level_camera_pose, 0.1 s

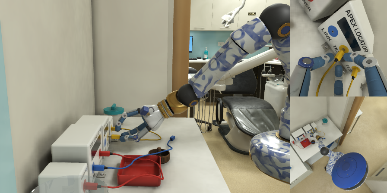R -74 314 906, -85 52 3, -23 -42 88, 25, tips 0 -20 147, 18 10 147, -18 10 146. Base. Camera 1269, 0 20 98, 100 0 0
R482578477415552503477458588025t500500500i500500500m500500500 B500500500

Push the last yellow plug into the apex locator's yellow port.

R482578476414551502477457587025m499501500
